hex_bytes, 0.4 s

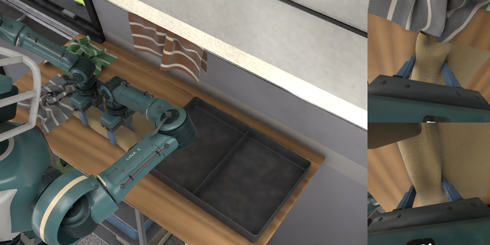R -198 1273 990, 0 100 0, 61 0 79, 66. L -297 1270 1068, 0 100 1, 61 -1 79, 66. Base. Camera 1290, 0 78 63, 100 0 0

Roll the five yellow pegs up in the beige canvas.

8027FC8007FE8007FE74C800800800800800800757800800800
